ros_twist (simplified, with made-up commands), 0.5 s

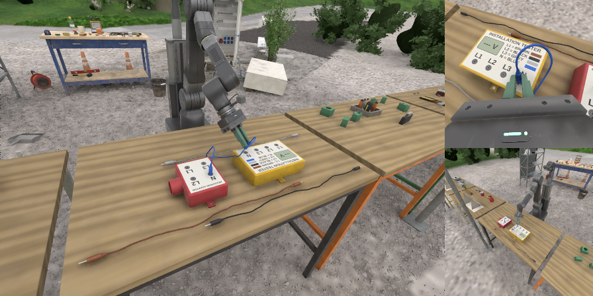R 571 32 97, 59 34 -73, 50 -87 0, 12. Base. Camera 1109 -349 506, -73 39 -56, 43 90 6

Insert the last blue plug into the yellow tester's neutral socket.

twist: {linear: {x: 0.000, y: 0.001, z: -0.001}, angular: {x: 0.00, y: 0.00, z: 0.00}}
gripper: {position: 0.000}
cmd_vel: {linear: {x: 0.000, y: 0.000}, angular: {z: 0.000}}
